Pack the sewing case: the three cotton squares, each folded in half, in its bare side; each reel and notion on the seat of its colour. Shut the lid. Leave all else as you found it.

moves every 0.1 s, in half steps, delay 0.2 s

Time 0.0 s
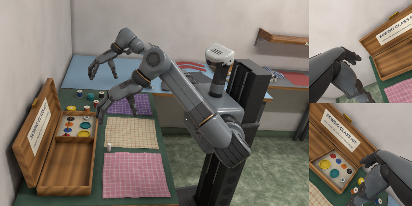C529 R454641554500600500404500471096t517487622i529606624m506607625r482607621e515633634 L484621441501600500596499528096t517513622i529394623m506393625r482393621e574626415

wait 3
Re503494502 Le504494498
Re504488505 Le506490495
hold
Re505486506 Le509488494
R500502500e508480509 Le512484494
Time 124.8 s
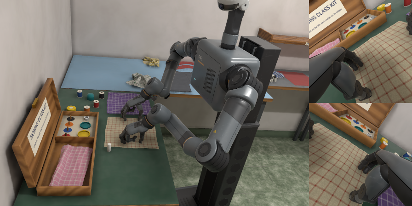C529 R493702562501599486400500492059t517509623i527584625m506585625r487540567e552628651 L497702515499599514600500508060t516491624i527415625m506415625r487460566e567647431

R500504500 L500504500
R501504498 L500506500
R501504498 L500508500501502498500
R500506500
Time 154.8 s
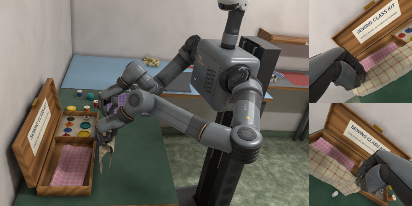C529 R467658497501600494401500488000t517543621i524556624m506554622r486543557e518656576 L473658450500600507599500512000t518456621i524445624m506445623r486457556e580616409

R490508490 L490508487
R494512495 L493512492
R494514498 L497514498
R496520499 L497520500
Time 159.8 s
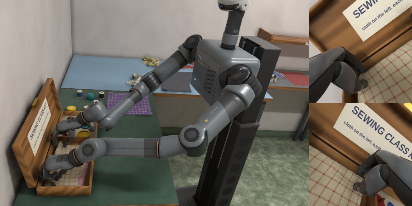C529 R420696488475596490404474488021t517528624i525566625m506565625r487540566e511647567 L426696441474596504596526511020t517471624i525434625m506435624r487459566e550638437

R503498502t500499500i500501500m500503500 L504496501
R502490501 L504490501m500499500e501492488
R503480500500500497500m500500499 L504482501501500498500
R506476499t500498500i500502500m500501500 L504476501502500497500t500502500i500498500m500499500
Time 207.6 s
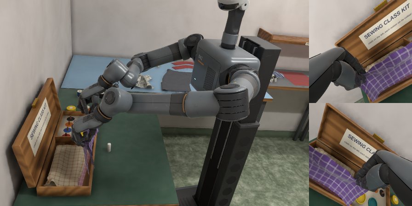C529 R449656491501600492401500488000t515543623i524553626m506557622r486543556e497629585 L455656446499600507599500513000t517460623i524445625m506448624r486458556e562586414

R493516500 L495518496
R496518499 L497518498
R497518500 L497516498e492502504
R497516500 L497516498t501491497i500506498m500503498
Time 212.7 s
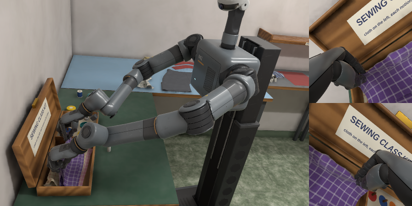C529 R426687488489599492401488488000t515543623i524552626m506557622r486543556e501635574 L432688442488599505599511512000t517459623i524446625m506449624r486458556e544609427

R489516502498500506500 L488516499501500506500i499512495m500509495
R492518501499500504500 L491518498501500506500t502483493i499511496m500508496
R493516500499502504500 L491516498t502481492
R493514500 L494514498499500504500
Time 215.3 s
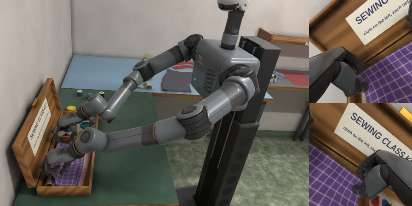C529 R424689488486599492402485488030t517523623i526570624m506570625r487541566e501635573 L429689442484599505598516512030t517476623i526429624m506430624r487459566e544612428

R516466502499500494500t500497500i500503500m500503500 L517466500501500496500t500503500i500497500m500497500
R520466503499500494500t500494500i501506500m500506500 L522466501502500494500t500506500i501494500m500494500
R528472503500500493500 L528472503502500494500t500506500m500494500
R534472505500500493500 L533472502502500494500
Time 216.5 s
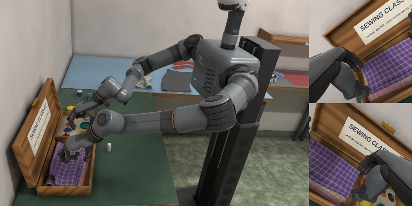C529 R445673493497600491401496488051t517513623i527580624m506581624r487541566e500635587 L451673444495600508599504512051t517487623i527419625m506419624r487459566e558595415

R537494520501500496500 L538494506501500496500e523480490
R526496515 L529496504501500496500
R517498510 L519496504
R508498506
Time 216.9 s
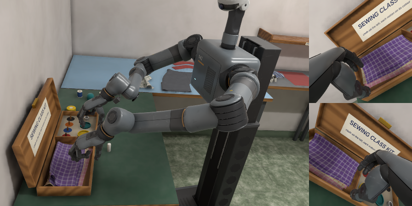C529 R453672497500600491401499488051t517513623i527581624m506581625r487541566e501637592 L459672445498600509599501512051t517487623i527419625m506419624r487459566e564592413

hold
hold
hold
R500500507t500504500i500499500m500499500 L502500501t500495500i500505500m500505500
R498500516t500508499i500497500m500497499r500500499 L504500501500502500500
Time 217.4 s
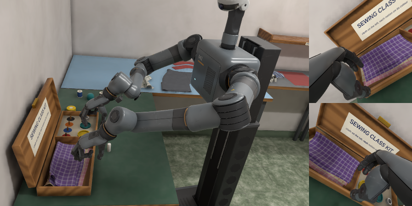C529 R454672498500600491401499488051t517513623i527581624m506581625r487541566e502637593 L460672446499600509599500512051t517487623i527419625m506419624r487459566e564592413

R497500530501502498500t500503500i500499500m500499500r500499501 L506500502498506499500t500495500i500505500m500505500
R496500545501504498500t500498500m500499500e505494536 L508500503498508499500t500497500i500501500m500501500
R495500556500506500500e508494546 L509500504499508502500t501491499i500504499m500503499r500500498
R494500565500506500500e513496552 L511500506499510502500t500499500i500501500m500501500r500501500
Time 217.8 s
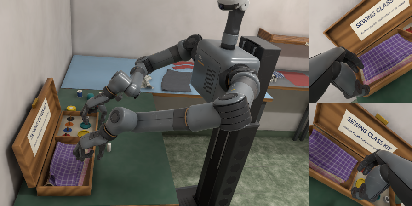C529 R453672504501600492401500490046t517517623i526579624m506579624r487540567e503636598 L461672446499600508600500508041t517482623i526424625m506424624r487459566e565591412

R492500574501506498500e517494558 L514500508497512500500t501493499i500505499m500505499r500500499
R493500580503508500500e519490562 L514500508497514500500t500504501i500499501m500499501r500500502
R494500585503508500500 L517502508498516499500r500500501
R491500588503508500500 L520500507498518499500
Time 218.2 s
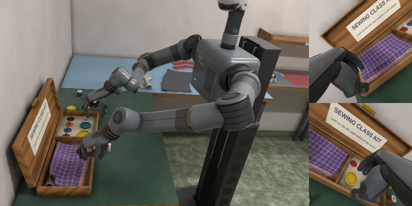C529 R451672520500600493400500495048t517514623i527579624m506579624r487540567e506635611 L464672447499600507600501499033t517477623i526428624m506427624r487460566e567590412

R491500588503508500500 L520500507497518500500i500499500
R492500587503510500500 L520502507497518500500
R494500581501510498500 L521502508499518502500
R494500578501508498500t500502500i500498500m500499500e530472553 L521500508497520500500
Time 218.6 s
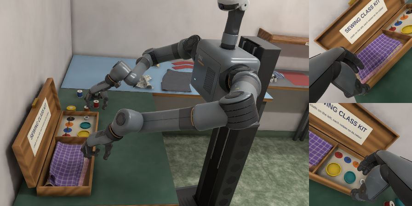C529 R450672539500600494400500501048t517514623i527579624m506579624r487540567e513632625 L468672449500600505599501486040t517481624i526425625m506425625r487460567e569589411

R495500576503508500500t500505500m500498500r500500499e528468549 L520500510497520500500
R494502578503510500500t500501500m500499500r500501500 L518500509497520500500
R496504579503510500500t500506500i500497500m500497500r500501499 L521504508498518499500
R496504582503510500500t500499500i500500501m500500501r500501500 L520502510498518499500
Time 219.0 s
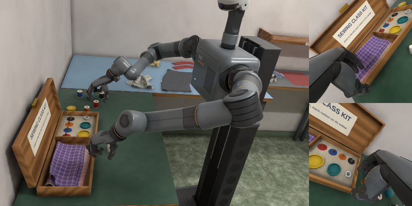C529 R448672556501600495400501508044t517517623i526578624m506578624r487540567e519626636 L472672451500600503596501471040t517481624i526425625m506425625r487460567e571587411

R496506585503512500500m500501500 L518500509497518500500
R495510586503514500500i500501500m500501500r500499501 L518500509497518500500
R497510588503514500500e535458534 L518500506498516499500
R498510586503512500500e533456530 L515500506498514499500
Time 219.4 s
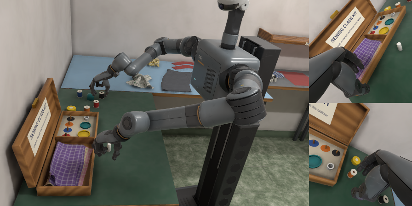C529 R447674574500600497401501517044t517517623i526578625m506578625r487541567e528619644 L477673453500600501591500458040t517481624i526425625m506425625r487460567e572585410

R496512582503512500500e529460524 L515502506499514502500
R497514578503512500500e526464519 L514502505499512502500
R497512570503510500500 L509500504498510499500
R496512565503510500500 L508500503498508499500
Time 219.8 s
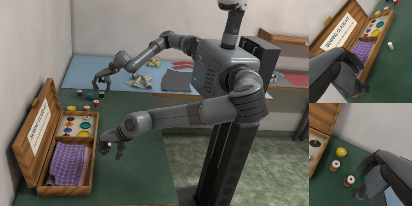C529 R446676592501600498403501526044t517516623i526577625m506578625r487540567e534610650 L480673454500600500586500449040t517481624i526425625m506425625r487460567e574583410

R495512556503508500500 L506500502
R495512546502506501500 L504500501500502500500
R496514539500506500500
R495516534500506500500 L500500500
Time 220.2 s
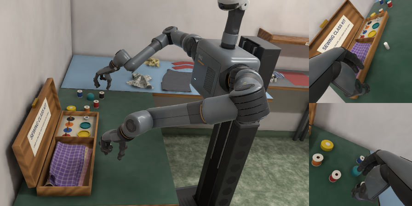C529 R445679605501600500405501532045t517516623i526577625m506578625r487540567e538606652 L481673454500600500584500446040t517481624i526425625m506425625r487460567e574583410

R494518531500506500500
R494518528
R494520528500504500500
R497522528
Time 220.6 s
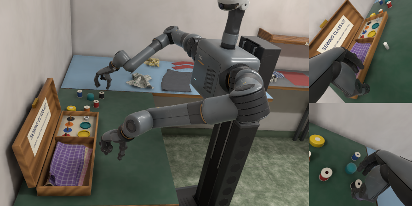C529 R444683611501600499406501535045t517516623i526577625m506578625r487540567e539606653 L481673454500600500584500446040t517481624i526425625m506425625r487460567e574583410

R498522523502504501500
R497520520
R497516518500502500500
R498512513500502500500
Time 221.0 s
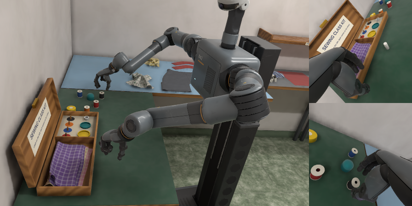C529 R443688617500600500407500538045t517516623i526577625m506578625r487540567e539608653 L481673454500600500584500446040t517481624i526425625m506425625r487460567e574583410

R497510510500502500500
R500508507
hold
hold
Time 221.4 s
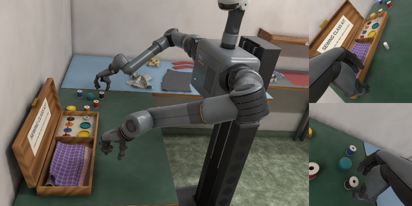C529 R443690619501600500408501539045t517516623i526577625m506578625r487540567e540610653 L481673454500600500584500446040t517481624i526425625m506425625r487460567e574583410

hold
R497506500500502500500
R497514500
R496520502502502501500
R496524502
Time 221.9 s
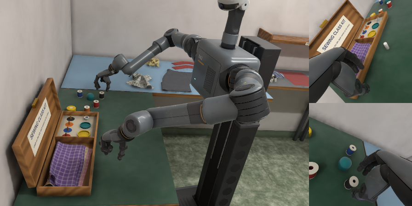C529 R442691619501600500408501539045t517516623i526577625m506578625r487540567e539611652 L481673454500600500584500446040t517481624i526425625m506425625r487460567e574583410

R498524499
R501522498
R500520500
R502520501
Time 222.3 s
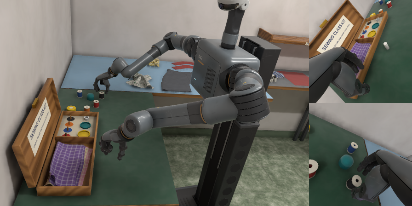C529 R442696619500600500408500540045t517516623i526577625m506578625r487540567e539616651 L481673454500600500584500446040t517481624i526425625m506425625r487460567e574583410

R500514500
R500510500e496498499
Re497496500
hold
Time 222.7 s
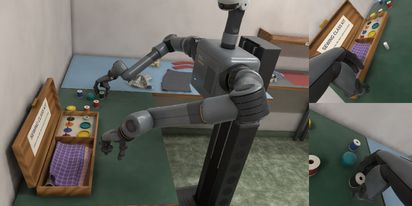C529 R442700619500600500408500540045t517516623i526577625m506578625r487540567e539618651 L481673454500600500584500446040t517481624i526425625m506425625r487460567e574583410

hold
hold
Rt500505500i500495500m500495500
hold
Ri500495500m500495500
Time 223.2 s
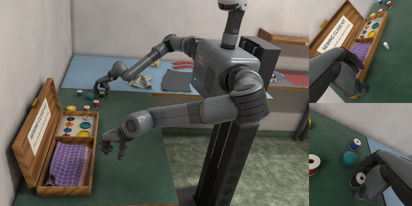C529 R442700619500600500408500540043t517517623i526576625m506577625r487540567e539618651 L481673454500600500584500446040t517481624i526425625m506425625r487460567e574583410

Rt500504500i500495500m500495500
Ri500495500m500495500
Rt500503500i500495500m500495500
Rt500503500i500495500m500495500
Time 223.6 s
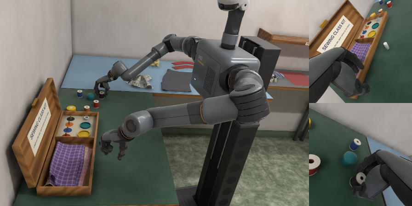C529 R442700619500600500408500540031t517522623i526570625m506570625r487540567e539618651 L481673454500600500584500446040t517481624i526425625m506425625r487460567e574583410

Rt500503500i500495500m500495500
Rt500504500i500495500m500495500
Rt500499500i500499500m500495500
Rm500497500
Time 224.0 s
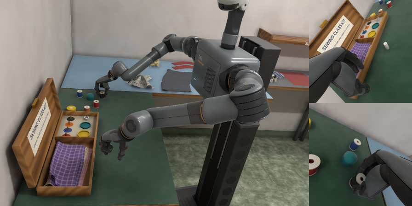C529 R442700619500600500408500540023t517524624i525565625m506564625r487540567e539618651 L481673454500600500584500446040t517481624i526425625m506425625r487460567e574583410

Rt501506499i500497499m500498499r500500499
Rt501512497i500494498m500498498r500500497
Rt501510499i500496499m500499499
Rt500509499i500495499m500497499r500500497
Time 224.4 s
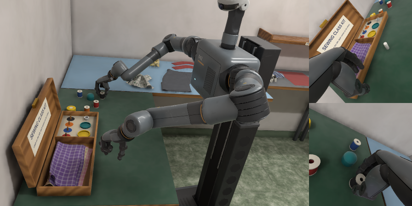C529 R442700619500600500408500540022t517525623i525564625m506563625r487540566e539618651 L481673454500600500584500446040t517481624i526425625m506425625r487460567e574583410

Rr500500497
Rt501509498m500496498r500500497
Ri500494498r500500497
Rm500495498r500500497
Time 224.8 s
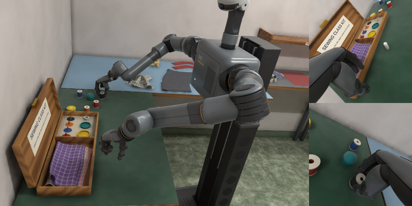C529 R442700619500600500408500540021t517526624i525564625m506563625r487540562e539618651 L481673454500600500584500446040t517481624i526425625m506425625r487460567e574583410

Rt501510497
Rr500501497
hold
Rt501511498
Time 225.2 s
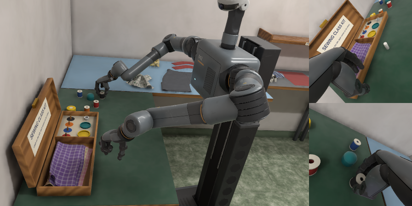C529 R442700619500600500408500540021t517526623i525564624m506563624r487540559e539618651 L481673454500600500584500446040t517481624i526425625m506425625r487460567e574583410

R500498500i499494499r500501499
R500492500
R500482500i499493498r500501499
R502474501
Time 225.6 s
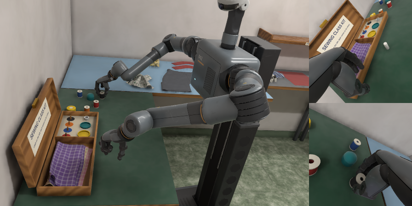C529 R442699619500600500408500540021t517526623i525564625m506563624r487542557e539617651 L481673454500600500584500446040t517481624i526425625m506425625r487460567e574583410

R501470498
R500468500500498500500t501512497r500501500
R500470497m500495498
R498470493500496500500
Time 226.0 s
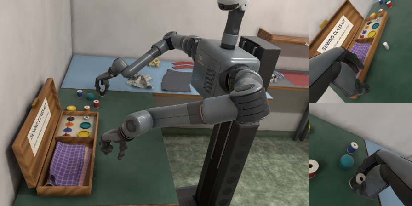C529 R442693619500600500408500539021t517526623i525564625m506563624r486542556e539612652 L481673454500600500584500446040t517481624i526425625m506425625r487460567e574583410

R493470482500494500500t501513497
R490468473500494500500
R486470465500492500500
R484476461500490500500
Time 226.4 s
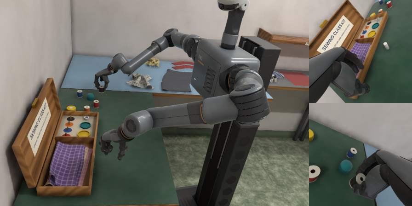C529 R441687616500600500407500536021t517526623i525564625m506563624r486543557e538609652 L481673454500600500584500446040t517481624i526425625m506425625r487460567e574583410

R482484457500490500500
R482488451500490500500
R480492443500488500500
R476494435500486500500
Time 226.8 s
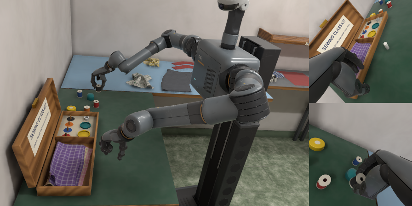C529 R437683607500600500404500529021t517526623i525564625m506563624r486543557e534613650 L481673454500600500584500446040t517481624i526425625m506425625r487460567e574583410

R475494426498484499500
R472494421500484500500
R473496420500486500500e458528463
R473496420499486502500
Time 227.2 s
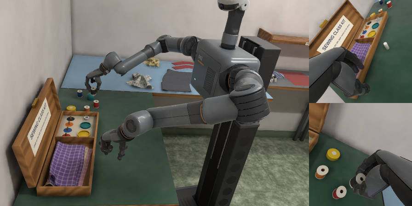C529 R431681591500600500402500518021t517526623i525564625m506563624r486543557e527620643 L481673454500600500584500446040t517481624i526425625m506425625r487460567e574583410

R474496425499486502500
R476498432500486500500
R478498439500488500500
R481500446500488500500
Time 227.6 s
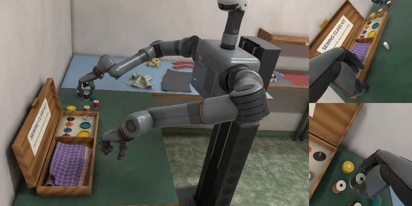C529 R426681575500600500400500507021t517526623i525564625m506563624r486543557e518626635 L481673454500600500584500446040t517481624i526425625m506425625r487460567e574583410

R481502448499490502500
R481504448499490502500
R481506448500490500500
R482506451500490500500
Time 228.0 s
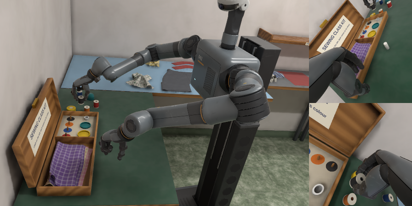C529 R422681563500600500400500499021t517526623i525564625m506563624r486543557e512629627 L481673454500600500584500446040t517481624i526425625m506425625r487460567e574583410

R482508454500490500500
R484506458499492502500
R488506463499492502500
R488506469500494500500
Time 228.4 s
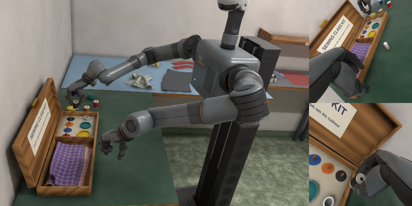C529 R418683553500600500400500492021t517526623i525564625m506563624r486543557e508631619 L481673454500600500584500446040t517481624i526425625m506425625r487460567e574583410

R491504476500496500500
R494502485500496500500
R496502492
hold
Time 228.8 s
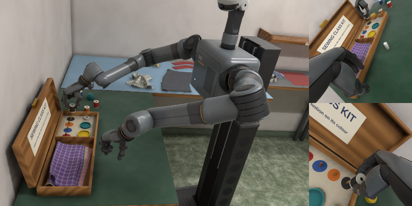C529 R416684547500600500401500488021t517526623i525564625m506563624r486543557e506632614 L481673454500600500584500446040t517481624i526425625m506425625r487460567e574583410

hold
hold
R500502500
R498506499
R498512499
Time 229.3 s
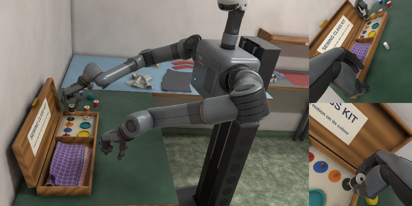C529 R415684547500600500401500488021t517526623i525564625m506563624r486543557e505632614 L481673454500600500584500446040t517481624i526425625m506425625r487460567e574583410

R496514499e498498496
R496516499
R494514498
R497514498
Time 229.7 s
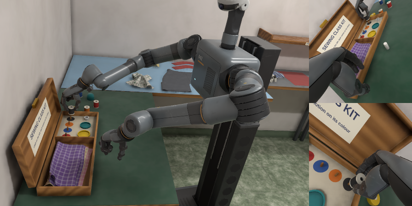C529 R414687547500600500401500488021t517526623i525564625m506563624r486543557e505632613 L481673454500600500584500446040t517481624i526425625m506425625r487460567e574583410

R498508499
hold
hold
hold
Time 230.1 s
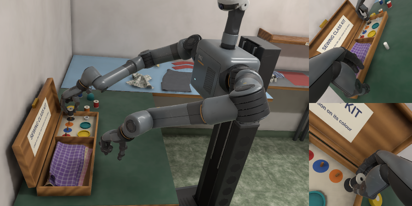C529 R414689546500600500401500488021t517526623i525564625m506563624r486543557e505633612 L481673454500600500584500446040t517481624i526425625m506425625r487460567e574583410

R500502500
R500506500
R500508500
R500508500
R500508500
R500508500
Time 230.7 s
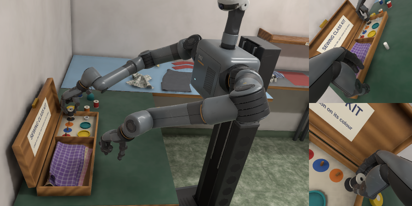C529 R414690546500600500401500488021t517526623i525564625m506563624r486543557e505633611 L481673454500600500584500446040t517481624i526425625m506425625r487460567e574583410

R500508500
R500508500
R500508500
R500508500
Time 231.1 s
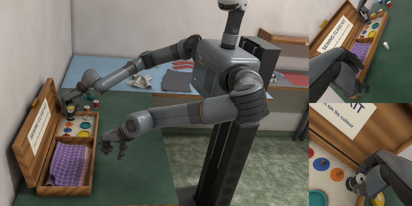C529 R414692546500600500401500488021t517526623i525564625m506563624r486543557e505634611 L481673454500600500584500446040t517481624i526425625m506425625r487460567e574583410

R502508501
R502508501
R500508500
R499508502
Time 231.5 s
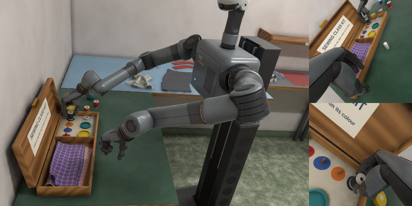C529 R414694546500600500401500488021t517526623i525564625m506563624r486543557e506635610 L481673454500600500584500446040t517481624i526425625m506425625r487460567e574583410

R500508500
R502512501
R500500500
hold
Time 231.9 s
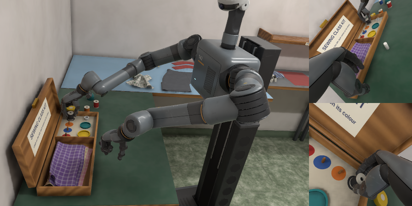C529 R414695546500600500401500488020t516526623i525564624m506562624r486543557e506635610 L481673454500600500584500446040t517481624i526425625m506425625r487460567e574583410

hold
hold
hold
hold
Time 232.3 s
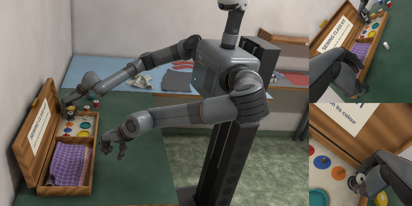C529 R414695546500600500401500488020t517526623i525564624m506563624r486543557e506635610 L481673454500600500584500446040t517481624i526425625m506425625r487460567e574583410

Rt501508498i500496499m500497499
Rt500501500i500499500m500499500
Rt500499500i500501500m500501500
Rt500499500i500502500m500502500
Rt500498500i500502500m500502500
Rt500498500i500503500m500503500
Rt500494500i501507500m500508500r500499503
Rt500496500r500499505
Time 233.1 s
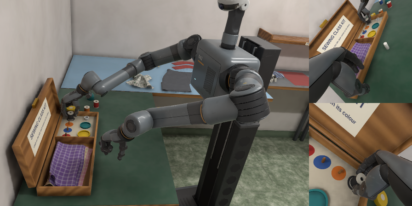C529 R414695546500600500401500488026t516523624i525567625m506565625r486543557e506635610 L481673454500600500584500446040t517481624i526425625m506425625r487460567e574583410

Rt500498500m500506500r500499505
Rm500506501r500499505
R499500502r500499505
Rm500505501r500499504
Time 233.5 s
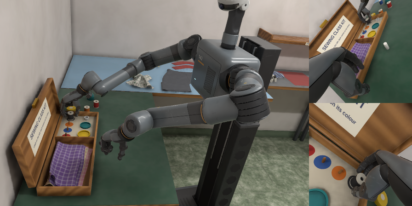C529 R414695546500600500401500488035t516520624i526573625m506571624r487541562e506635610 L481673454500600500584500446040t517481624i526425625m506425625r487460567e574583410

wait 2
R500500500m500504500r500500501
R500494500
R500484500
R500472500m500499500
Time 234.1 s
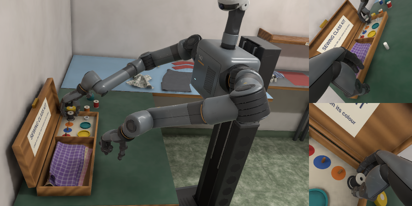C529 R414694546500600500401500488038t516520624i526573625m506575625r487540567e506635610 L481673454500600500584500446040t517481624i526425625m506425625r487460567e574583410

R502472501m500497500
hold
R500496500
hold
